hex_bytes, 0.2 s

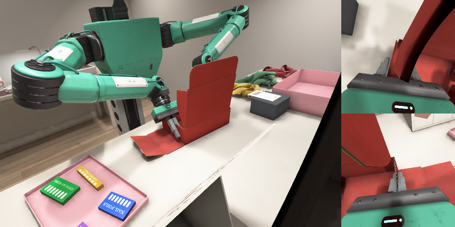R -3 369 537, 39 71 -59, -83 0 -56, 2. L 168 353 671, 23 91 -36, -79 -4 -61, 50. Base. Camera 1184, -4 46 89, 100 9 0

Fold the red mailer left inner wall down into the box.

8448067957DD82682AD9A7FE7F680E7FB87C8308B4800800800
